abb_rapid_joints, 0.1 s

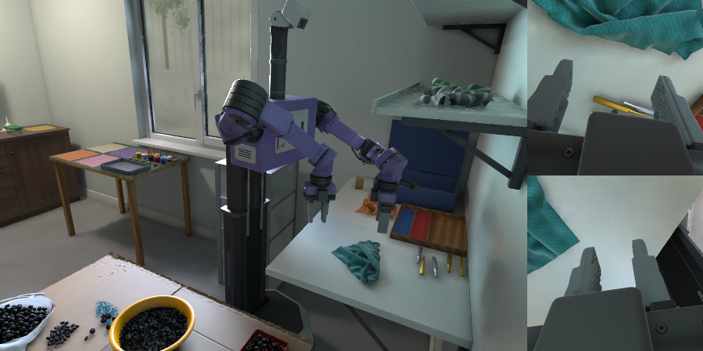R joints 122 38 46 133 -66 -67 145, 345 -130 171, -1 0 -100, -69 -73 1, 33. L joints 61 12 114 83 -77 -126 -48, 511 2 161, 1 -1 -100, -44 90 -1, 77. Torso joints 833. Base. Camera 842 -967 651, -62 71 -33, 75 67 2
T_ROB_R: MoveAbsJ [122.4,37.6,45.8,132.8,-66.4,-66.8,145.3], vmax, fine, tool0;
T_ROB_R: g_MoveTo 33.0;
T_ROB_L: MoveAbsJ [60.8,12.3,114.0,83.0,-76.6,-126.0,-47.8], vmax, fine, tool0;
T_ROB_L: g_MoveTo 77.1;
Set_torso [832.8];
Set_base [0.0,0.0,0.0];

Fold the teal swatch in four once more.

T_ROB_R: MoveAbsJ [117.6,27.9,47.9,129.6,-70.3,-62.0,154.2], vmax, fine, tool0;
T_ROB_L: MoveAbsJ [62.9,19.5,115.3,90.1,-69.0,-130.3,-48.3], vmax, fine, tool0;
T_ROB_L: g_MoveTo 85.1;
Set_base [0.2,0.0,0.0];
